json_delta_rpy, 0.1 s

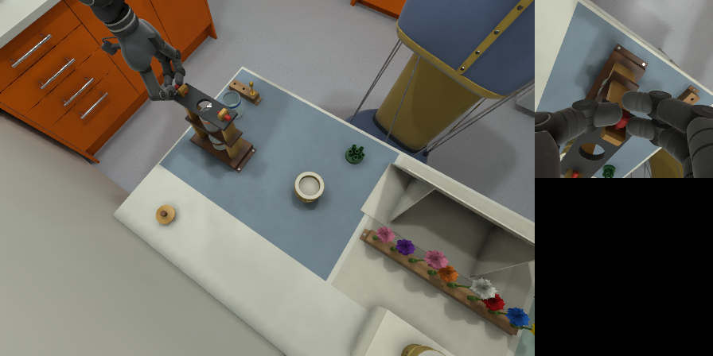R 798 -407 237, -9 16 -98, -72 -69 -5, 1, tips 0 -13 159, 15 7 159, -15 14 161. Base. Camera 885 101 782, -18 -27 -94, -76 65 -4

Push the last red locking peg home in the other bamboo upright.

{"arm": {"position": {"x": -0.6, "y": 2.3, "z": 0.1}, "grip": 0.00}}
